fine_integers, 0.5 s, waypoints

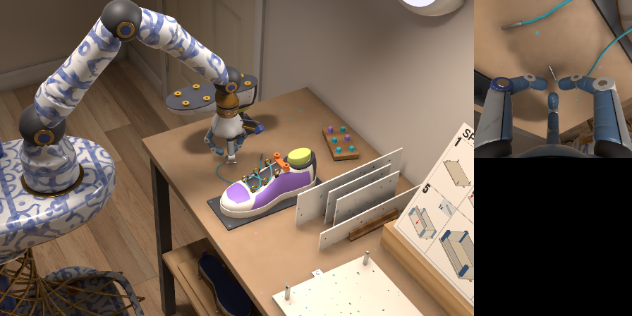R 525 -76 29, 1 0 -100, -96 -27 -1, 20, tips 0 -18 132, 16 9 133, -15 9 133. Base. Camera -128 -1460 1313, 34 69 -65, 90 -43 2
52498,-7562,2875,-24959,19015,-135,1981,0,-1780,13224,1557,911,13276,-1533,920,13283,0,0,0

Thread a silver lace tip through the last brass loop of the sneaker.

52352,-7545,-575,-25124,18797,-133,1967,0,-1734,13211,1623,917,13258,-1521,919,13289,1,6,0
